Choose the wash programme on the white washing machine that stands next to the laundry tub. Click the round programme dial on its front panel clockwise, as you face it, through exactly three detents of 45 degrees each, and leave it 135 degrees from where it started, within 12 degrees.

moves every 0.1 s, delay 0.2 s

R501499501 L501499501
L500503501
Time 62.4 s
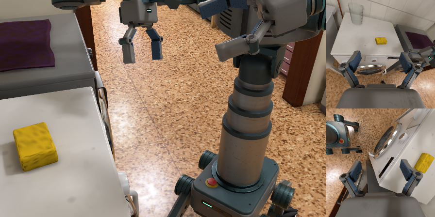C533 R489579420509592462445473421096e430556494 L515540366407536494485476596096e622571346

L498509501501499501500
L495521502503498503500
L492535504505497505500
L491543505505497506500
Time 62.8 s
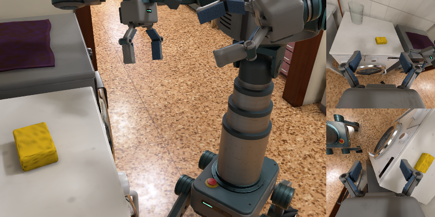C533 R489579421509592462445473421096e430556494 L514543367407535494484474595096e623572346

L492545505506496506500
L493545506506496506500e508543523
L494545507506496506500e508544527
L495545508506495506500e508542531
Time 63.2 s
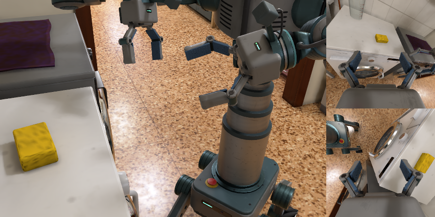C533 R489579421510592462445473421096e430556494 L510563368404528491482465592096e627587353

L495545507506495506500e508541535
L494545507506495506500
L494545507506495507500
L494544507507494507500
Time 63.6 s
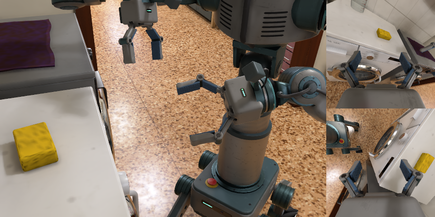C533 R489579421510592462445473421096e430556494 L507583371403520487479455587096e631606366

L493545506507493507500e501535552
L491545506508493508500e496534556
L489544505508493509500e491530557
L487540504508492509500e486524554
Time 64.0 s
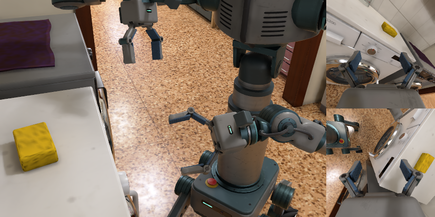C533 R489579421509592462445473421096e430556494 L504604374403511480478444579096e633622386

L487534502508492508500e481519549
L489524501506494506500
L493514500504496504500
R501498500 L496505500
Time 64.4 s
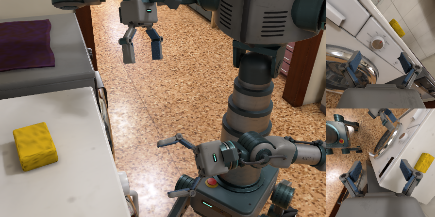C533 R489579421510592462445473421096e430556494 L498621376404502471478432570096e628632409

hold
L501499500
hold
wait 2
L501497500
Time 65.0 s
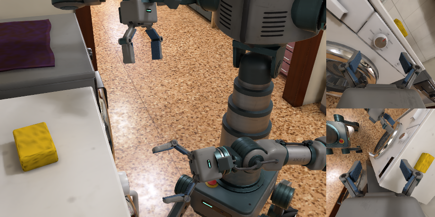C533 R488579421510592462445473421096e430556494 L496624376405500469478430567096e624634415

L502496500
hold
hold
L500498500500500501494
L493498497
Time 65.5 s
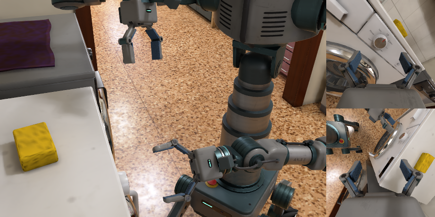C533 R488579421510592462445473421096e430556494 L496624375405500469478430567096e624634415

L486498494500500500486
L479499493
L475498492500499500489
L476498492
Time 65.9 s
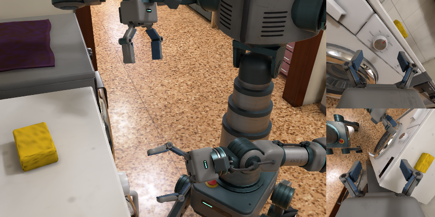C533 R488579421510592462445473421096e430556494 L493623374405500469478429567083e621635414

L480498493500500500497
L487498495
L493498497
L497498499
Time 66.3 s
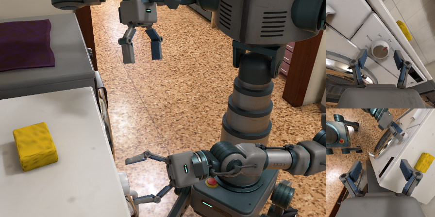C533 R488579421510592462445473421096e430556494 L482623371405500468478430567070e610635411

hold
hold
L502499500500500500460
L502499500500500500460
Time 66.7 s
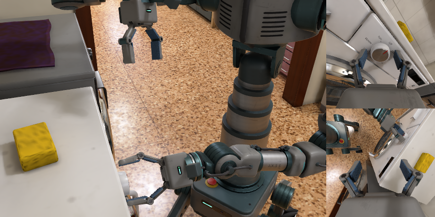C533 R488579421510592462445473421096e430556493 L480623370405500468478430567070e608635410

L501498500500500500460
L501498501500500500460
L501498501500500500490
L501498501500500500490
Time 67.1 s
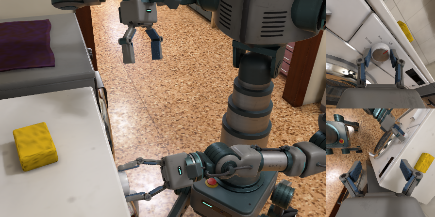C533 R488579421510592462445473421096e430556493 L480623370405500468478430567050e608635410

L501498501499500500490
L501498500493500498500
L501498500484500495500
L501498500473500491500
L501498500463500488500
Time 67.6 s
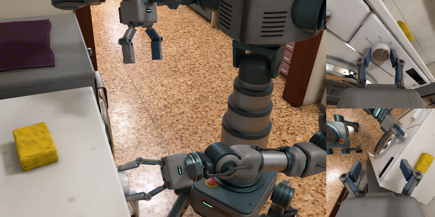C533 R488579421510592462445473421096e430556493 L480623370405500468477433570050e608634409

L501499500456500486500e502495485
L501499500451500484500
L501499500450500483500
L501499500451500483500e504487466
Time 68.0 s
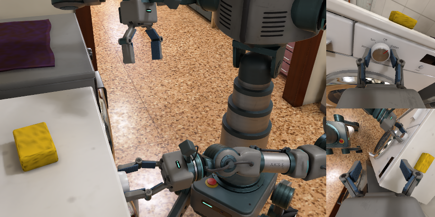C533 R488579421510592462445473421096e430556494 L480623370405500468469481593050e610633404

L500499500451501483500e504481455
L500500500451501483500e501474448
L500500500453501484500e497466443
L501500500457501485500e493463447
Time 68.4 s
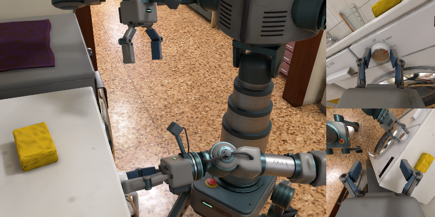C533 R488579421510592462445473421096e430556494 L480623370405500468474558577050e612628392

L501500500463501487500e489463454
L501500499471501489500e487464462
L501500499479501491500e488471473
L501500499486501494500e489479481
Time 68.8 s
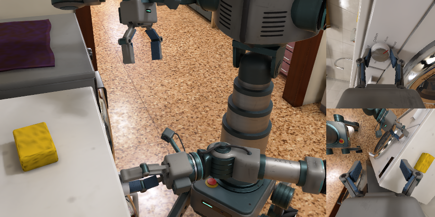C533 R488579421510592462445473421096e430556494 L480623370405499468491597524050e609614371

L501500499493500496500
L501500499498500497518e494490492
Le495492495
L501499500501500499500
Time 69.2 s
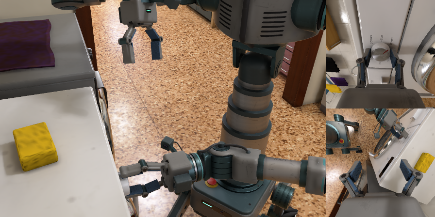C533 R488579421510592462445473421096e430556494 L480623370405498469499600499050e606605362

hold
L502498501500500500516
L508498503
L516499506500500500520
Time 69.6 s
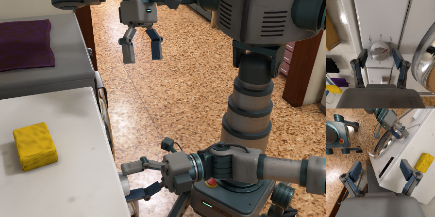C533 R488579421510592462445473421096e430556494 L480623370405500469500600499068e605603361

L527498509
L535498512
L538498513
L536498512
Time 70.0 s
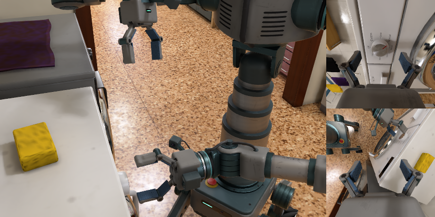C533 R488579421510592462445473421096e430556494 L487623372405500469501600498096e611603361

L528499509
L519499506
L510499503
L503498502
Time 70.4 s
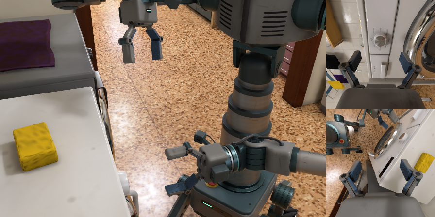C533 R489579421510592462445473421096e430556494 L501623377405500469501600499096e623603361

hold
hold
hold
hold
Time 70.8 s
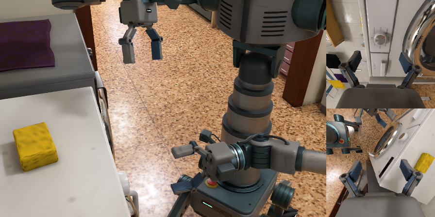C533 R488579421510592462445473421096e430556494 L504623378405500469500600499096e625602362

hold
hold
hold
hold
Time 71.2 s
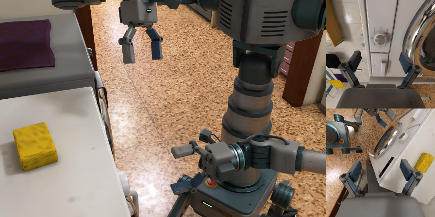C533 R488579421510592462445473421096e430556494 L504623378405500469500600499096e625602362

hold
hold
hold
hold
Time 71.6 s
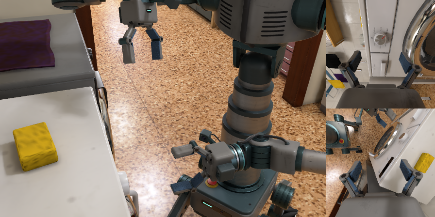C533 R488579421510592462445473421096e430556494 L504623378405500469500600499096e625602362

done
